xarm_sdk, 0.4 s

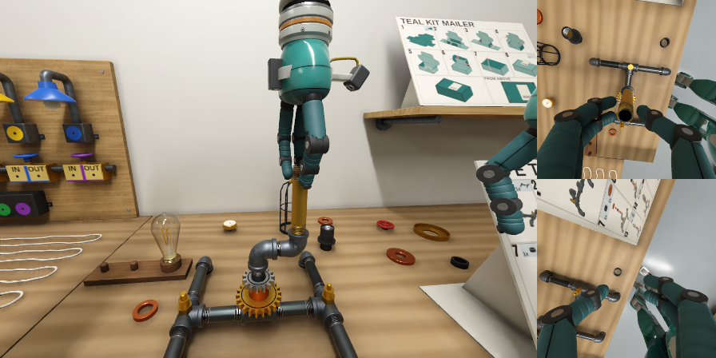R 416 -190 223, 0 0 -100, -75 -67 0, 47, tips 0 -32 145, 12 31 147, -12 31 146. L 467 47 256, 3 0 -100, -91 -40 -2, 27, tips 0 22 145, 12 -21 147, -12 -22 147. Base. Head 14 15. Camera 199 23 314, 94 24 -25, 25 -97 0
right.set_servo_cartesian([416.0, -190.0, 223.1, 179.9, 0.2, -48.2])
right.set_gripper_position(314)
right.move_thumb(0.0, -32.4, 145.2)
right.move_index(11.5, 31.2, 146.8)
right.move_middle(-11.5, 31.4, 146.4)
left.set_servo_cartesian([466.9, 47.5, 255.7, -178.6, -0.9, -66.2])
left.set_gripper_position(182)
left.move_thumb(0.0, 22.5, 145.3)
left.move_index(11.5, -21.5, 146.6)
left.move_middle(-11.5, -21.7, 146.6)
base.move(0.0, 0.0, 0.0)
head.move(14.3, 14.6)

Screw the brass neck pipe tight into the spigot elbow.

right.set_servo_cartesian([416.3, -190.1, 223.6, 179.9, 0.2, -48.2])
right.set_gripper_position(312)
right.move_thumb(0.0, -32.5, 144.6)
right.move_index(11.5, 31.1, 146.9)
right.move_middle(-11.5, 31.1, 146.4)
left.set_servo_cartesian([468.1, 45.7, 255.6, -179.0, -0.8, -17.9])
left.set_gripper_position(186)
left.move_thumb(0.0, 22.6, 145.3)
left.move_index(11.5, -22.0, 146.5)
left.move_middle(-11.5, -21.8, 146.6)
base.move(0.1, 0.0, 0.0)
